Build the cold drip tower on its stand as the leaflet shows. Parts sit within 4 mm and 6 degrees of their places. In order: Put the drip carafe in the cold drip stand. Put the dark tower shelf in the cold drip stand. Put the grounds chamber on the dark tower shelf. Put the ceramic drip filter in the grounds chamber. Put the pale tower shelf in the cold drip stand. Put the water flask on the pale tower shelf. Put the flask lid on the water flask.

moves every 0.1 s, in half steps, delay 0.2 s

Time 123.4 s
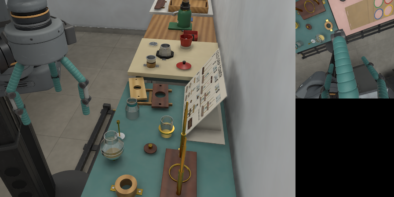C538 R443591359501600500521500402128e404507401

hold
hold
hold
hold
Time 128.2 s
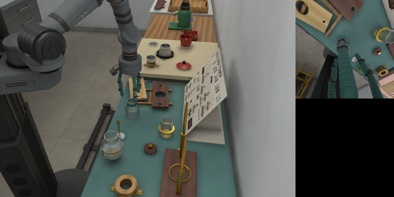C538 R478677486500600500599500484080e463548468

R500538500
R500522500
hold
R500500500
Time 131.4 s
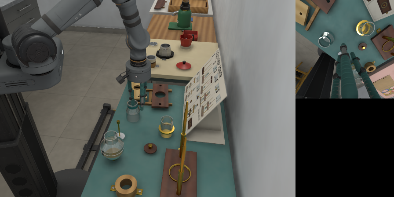C538 R491667454500600500599500484042e467540443

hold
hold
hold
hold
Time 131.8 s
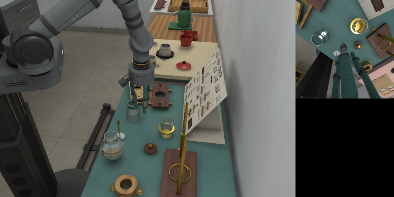C538 R492667454500600500599500484042e468540441

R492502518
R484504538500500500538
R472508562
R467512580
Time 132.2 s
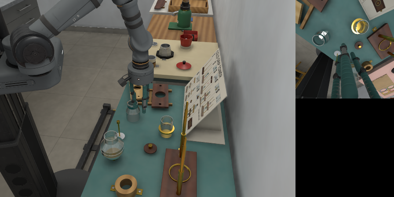C538 R489667459500600500599500484045e467540444

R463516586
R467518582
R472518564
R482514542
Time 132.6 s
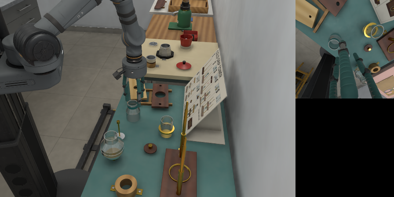C538 R482671477500600499599500484078e464543458

R492506520
hold
hold
hold
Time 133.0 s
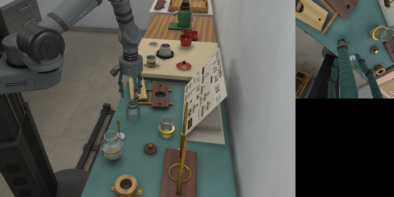C538 R480672481500600500599500484080e463544463

R498514500
R498528502
R498538502
R498542500500502500500
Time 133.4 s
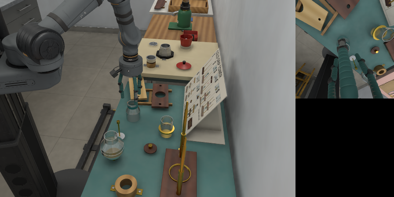C538 R480676481500600500599500484080e464547464

R500538500
R500528500
R500514502
hold
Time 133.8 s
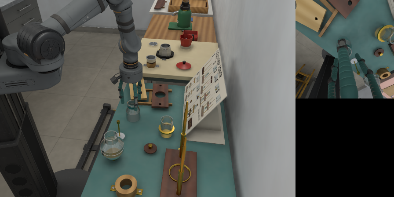C538 R479683481500600500599500483080e466553467

hold
R500500500500500500462
hold
hold
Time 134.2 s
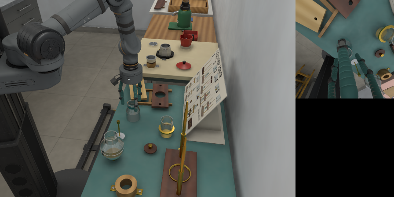C538 R479683481500600500599500483079e466554467

hold
hold
hold
hold
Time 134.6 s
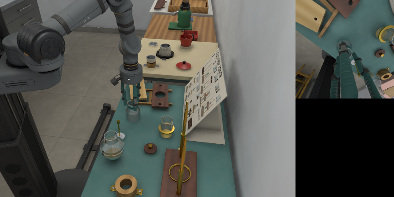C538 R479684481500600500599500483048e466554467

hold
hold
hold
R500482498e492486490
R502462492e486470478
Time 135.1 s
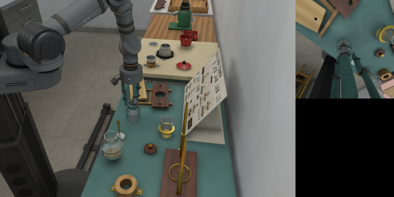C538 R479683481500600500599500483047e466554467

R510448470
R518446446
R529454422
R537466408
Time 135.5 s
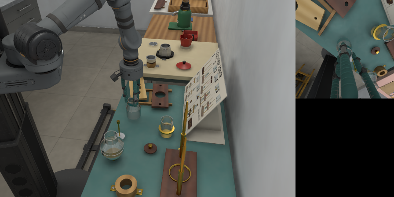C538 R481674475500600500599500483047e464546459

R539476402
R539482400500500500500
R541486398
R541488398
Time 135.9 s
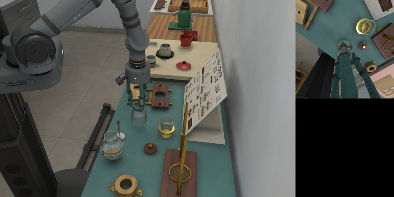C538 R490668454500600501599500483047e468540442

R541490398
R541490400e507508426
R543492400
R545494400
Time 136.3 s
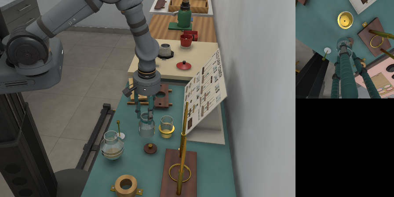C538 R499666432499600501599501483047e471540425

R549496402
R551498404
R557502408
R561510416
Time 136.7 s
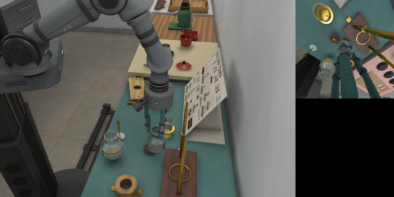C538 R509665411499600501599501483047e474543410

R568522436
R568532460
R552534480
R532530490
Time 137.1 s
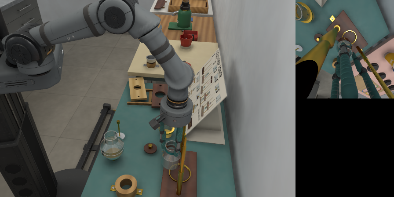C538 R524670395499600501599501483047e482554402

R514518496
hold
hold
hold
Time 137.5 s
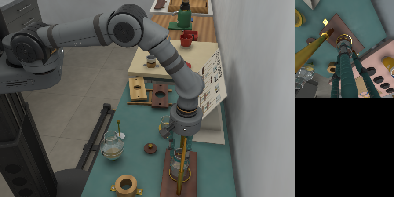C538 R527673394500600500599500483047e484559402

hold
R506506500
R510512500
R508518500
R502518500
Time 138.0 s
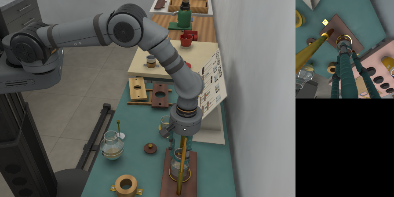C538 R528674395500600500599500483047e485561402

R500516500
R500514500
R500510500
hold
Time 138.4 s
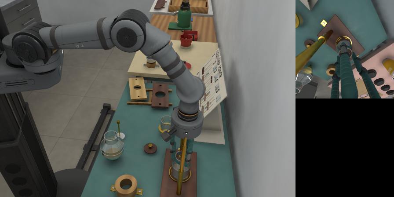C538 R528678395500600500599500483047e486564402

hold
R500502500500500500519
hold
hold
